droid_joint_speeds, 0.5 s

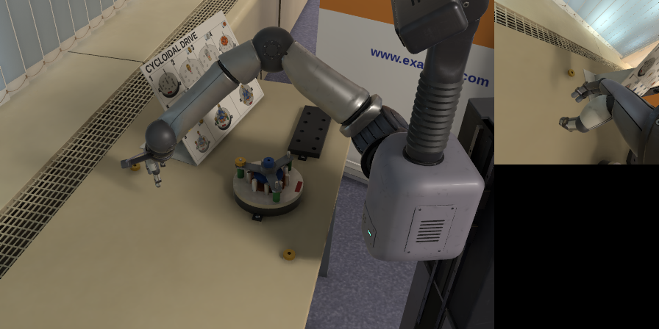R joints 131 23 12 87 102 57 -65, 560 -311 76, -1 1 -100, 29 -96 -1, 42, tips 12 12 104, 20 66 105, 5 67 105, -9 34 55. Torso joints 754. Base. Camera 397 727 903, -5 -79 -61, -100 6 0

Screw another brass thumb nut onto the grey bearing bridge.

[-0.40, 0.44, 0.20, -0.70, -0.02, -0.55, -1.33, 0.47, 0.000, 0.000, 0.000, 0.000, 0.000, 0.000, 0.000, 0.000, 0.000, 0.000, 0.000, 0.000, 0.000, 0.000, 0.000, 0.000]
